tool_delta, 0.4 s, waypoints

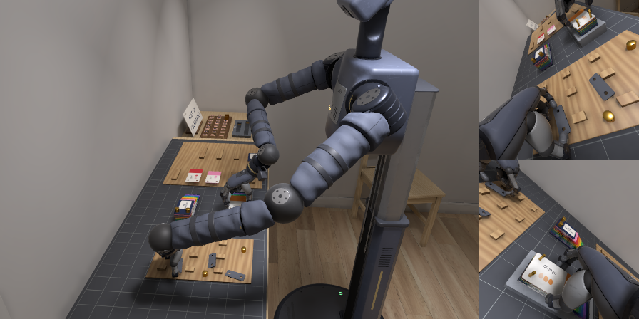R -6 735 1048, 0 100 0, -100 0 8, 55, tips 15 11 125, 24 81 125, 6 81 125, -10 41 60, -21 40 54. L -183 779 786, 0 100 0, 11 0 -99, 32, tips 15 -14 111, 15 -79 111, 6 -43 68, -10 -41 60, -22 -41 54. Base. Camera 802, 0 47 88, 100 0 0

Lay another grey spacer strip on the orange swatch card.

R500500501500500500485t499505500i500498500m500498500r500500500l500500500 L500500476500500500497t500498500i500502500m500500501r500500500l500500500 B500500500
